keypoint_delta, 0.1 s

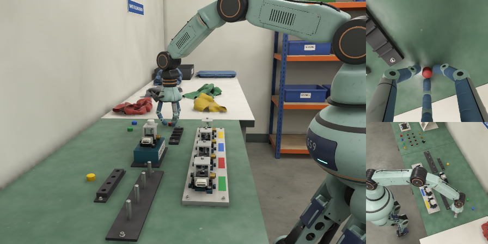R -56 350 1252, 0 100 -1, -41 1 91, 30, tips 0 -23 147, 20 11 146, -20 12 146. Base. Camera 364, 0 27 96, 100 2 0

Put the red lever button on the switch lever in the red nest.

R500500500498500504502500496t500502500i498499500m502499500
